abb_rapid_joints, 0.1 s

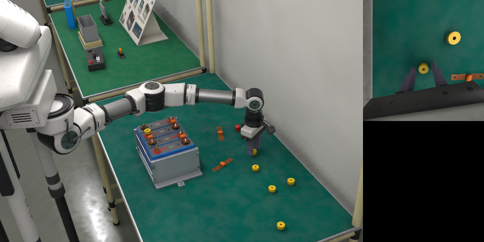R joints -44 85 95 51 91 83 34, 879 215 25, -1 0 -100, -65 -76 1, 40. Torso joints 647. Base. Camera 643 -1204 1160, -2 82 -57, 100 -4 -8
MoveAbsJ [-44.2,85.0,94.9,51.2,90.7,83.4,33.7], vmax, fine, tool0;
g_MoveTo 39.6;
Set_torso [646.5];
Set_base [0.0,0.0,0.0];

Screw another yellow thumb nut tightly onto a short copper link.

MoveAbsJ [-44.3,84.8,95.0,51.3,90.8,83.1,33.7], vmax, fine, tool0;
